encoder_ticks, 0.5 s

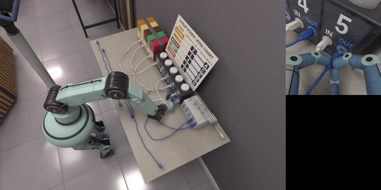R joints 26 56 93 -66 -48 134, 671 -151 49, 81 35 -48, 27 -94 -22, 8, tips 0 -14 133, 6 3 129, -13 10 134. Torso joints 316. Base. Camera 246 -564 1086, 20 45 -87, 91 -40 -1
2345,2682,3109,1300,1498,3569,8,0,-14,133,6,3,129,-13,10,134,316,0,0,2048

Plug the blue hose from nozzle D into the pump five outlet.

2331,2696,3139,1456,1446,3447,0,0,-6,128,5,3,129,-3,0,124,316,0,0,2048
